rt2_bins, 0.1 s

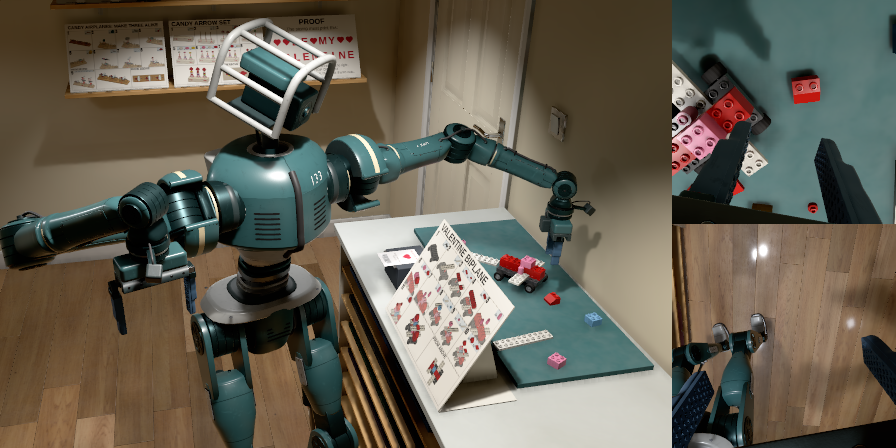R 330 -380 417, 0 0 -100, -2 -100 0, 110. L 225 748 149, 0 0 -100, 83 -56 0, 48. Base. Camera 1366 -686 1136, -75 48 -46, 53 85 1

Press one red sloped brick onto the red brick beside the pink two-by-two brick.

0 128 128 128 128 128 128 0 134 128 118 128 128 148 143 128 128 128
